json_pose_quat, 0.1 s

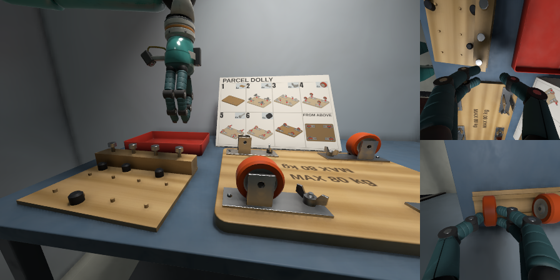R 380 -711 73, 1 0 -100, 100 -1 1, 19, tips 0 -18 145, 12 18 147, -12 18 147. L 509 115 134, 0 1 -100, 100 1 0, 34, tips 0 26 146, 12 -25 147, -12 -25 147. Base. Camera 191 12 158, 96 12 -25, 13 -99 0
{"right": {"position": [0.380, -0.711, 0.073], "rotation": [0.003, 0.711, 0.703, 0.003], "gripper": 0.019, "thumb": [0.000, -0.018, 0.145], "index": [0.012, 0.018, 0.147], "middle": [-0.012, 0.018, 0.147]}, "left": {"position": [0.509, 0.115, 0.134], "rotation": [0.002, -0.704, -0.710, -0.004], "gripper": 0.034, "thumb": [0.000, 0.026, 0.146], "index": [0.012, -0.025, 0.147], "middle": [-0.012, -0.025, 0.147]}, "base": [0.000, 0.000, 0.000]}

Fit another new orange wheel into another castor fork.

{"right": {"position": [0.380, -0.686, 0.092], "rotation": [0.004, 0.711, 0.704, 0.000], "gripper": 0.004, "thumb": [0.000, -0.007, 0.142], "index": [0.012, 0.008, 0.144], "middle": [-0.012, 0.009, 0.144]}, "left": {"middle": [-0.012, -0.024, 0.147]}}
